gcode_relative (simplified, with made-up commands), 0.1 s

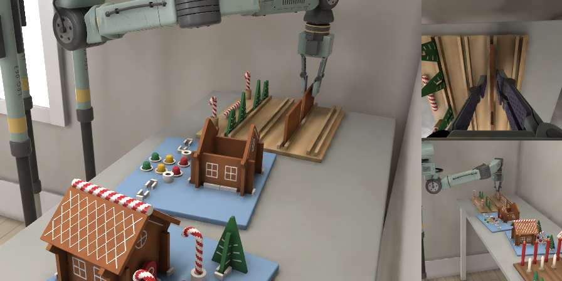R 786 244 92, 0 0 -100, 100 -2 0, 20. Base. Camera 1005 -1017 474, -34 85 -40, 92 39 3

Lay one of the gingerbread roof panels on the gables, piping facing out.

G91 G1 X0.8 Y-0.5 Z-3.6
